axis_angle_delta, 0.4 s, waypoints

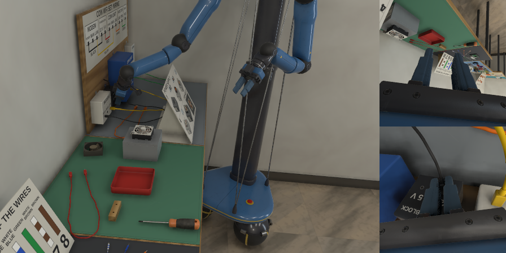R 494 -542 83, -17 -47 -86, 79 46 -41, 11. L 426 121 298, 68 -18 -71, 26 96 0, 34. Base. Camera 1678 658 805, -76 -47 -46, -55 83 6

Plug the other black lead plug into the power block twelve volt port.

right position: -0.1 0.2 0.1; rotation: -0.18 0.58 -0.80 0.3; gripper: 3.4
left position: -0.1 0.0 0.0
base: 0.0 0.0 0.0
